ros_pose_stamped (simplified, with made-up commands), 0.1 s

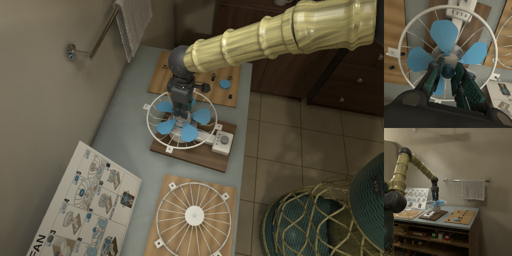R 805 -194 189, 1 1 -100, 17 98 1, 26. Base. Camera 721 311 939, 5 -50 -86, -99 -16 4
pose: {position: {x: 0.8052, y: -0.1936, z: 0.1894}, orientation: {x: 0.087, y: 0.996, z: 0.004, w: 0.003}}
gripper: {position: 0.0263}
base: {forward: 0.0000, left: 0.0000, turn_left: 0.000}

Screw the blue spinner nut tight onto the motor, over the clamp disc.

pose: {position: {x: 0.8056, y: -0.1935, z: 0.1902}, orientation: {x: 0.087, y: 0.996, z: 0.004, w: 0.003}}
gripper: {position: 0.0365}
